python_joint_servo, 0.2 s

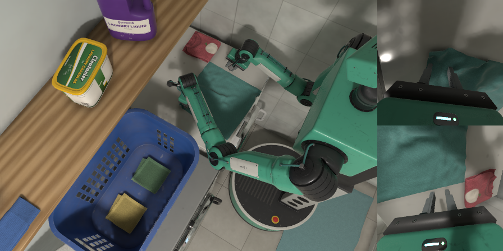R joints 6 3 -2 112 2 -98 94, 542 -251 76, 33 -1 -94, 94 -2 33, 26. L joints 42 0 -45 62 27 -94 -141, 644 9 24, 1 1 -100, -1 -100 -1, 40. Torso joints 808. Base. Camera 293 577 1403, 19 -31 -93, -87 -49 -2
right.servo_j([0.103, 0.049, -0.042, 1.946, 0.028, -1.705, 1.647])
right.gripper.move(0.026)
left.servo_j([0.725, -0.003, -0.791, 1.086, 0.478, -1.633, -2.467])
left.gripper.move(0.040)
torso.move(0.808)
base.move(0.000, 0.000, 0.000)

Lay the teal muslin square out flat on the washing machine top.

left.servo_j([0.724, -0.004, -0.792, 1.081, 0.477, -1.627, -2.467])
